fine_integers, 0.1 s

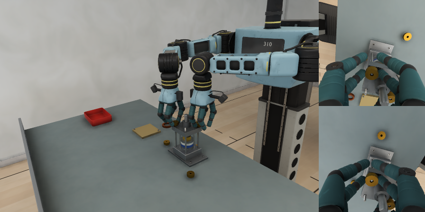R 557 -52 143, 0 0 -100, -96 -27 0, 2, tips 19 -11 128, 19 7 127, -19 18 131, -19 -19 130. L 488 45 144, 0 0 -100, 97 22 0, 15, tips 18 16 131, 19 -16 131, -19 -19 132, -19 19 132. Base. Camera 1025 622 530, -49 -79 -37, -83 55 -6
55661,-5162,14271,-24988,19016,-14,200,1856,-1094,12829,1857,726,12695,-1857,1760,13052,-1857,-1866,13015,48831,4511,14355,-19567,-24565,62,1514,1848,1578,13128,1857,-1556,13111,-1857,-1860,13180,-1857,1872,13187,0,0,0

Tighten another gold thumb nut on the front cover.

54870,-5228,14306,-20362,23962,119,266,1856,-1183,12875,1857,880,12732,-1857,808,12701,-1857,-994,12736,49572,4509,14300,-24112,-20123,-37,2489,1848,2076,13126,1857,-2152,13108,-1857,-1812,13082,-1857,1870,13087,-7,0,0
